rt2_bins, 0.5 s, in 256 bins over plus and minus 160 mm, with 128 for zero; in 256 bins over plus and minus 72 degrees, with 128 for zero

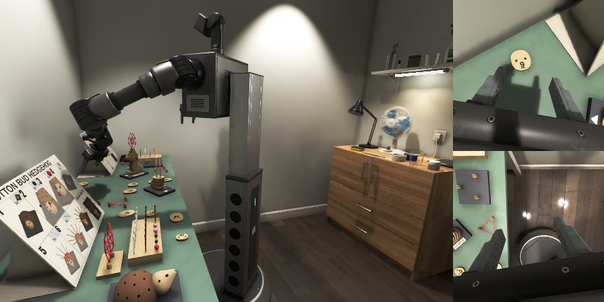R 443 -281 322, 22 -14 -97, -52 -86 0, 72. L 653 304 122, 63 -1 -77, 0 -100 1, 64. Base. Camera -544 1042 480, 45 -87 -22, -89 -46 2

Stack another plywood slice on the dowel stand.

0 128 128 128 128 128 128 88 176 139 74 128 127 169 107 128 128 128
